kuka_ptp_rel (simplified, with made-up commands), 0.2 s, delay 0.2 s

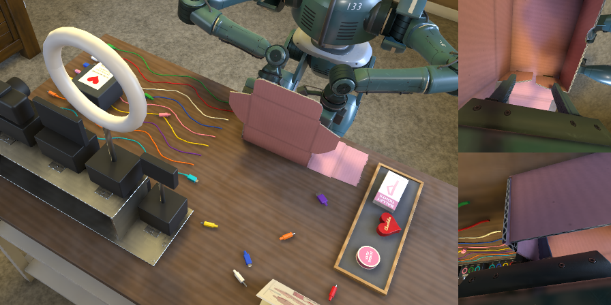R joints 92 32 -99 121 -129 85 -87, 472 -87 40, 59 -4 -80, 1 100 -4, 14. L joints 105 34 -101 101 -78 82 -29, 454 113 81, 2 -5 -100, -100 8 -3, 73. Torso joints 246. Base. Camera 1312 189 1007, -57 -23 -79, -44 89 6

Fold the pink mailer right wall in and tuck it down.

R: PTP_REL {A1 -0.15, A2 -0.88, A3 -1.00, A4 0.04, A5 -1.60, A6 1.27, A7 0.87}
R: GRIP(14.2)
L: GRIP(74.1)
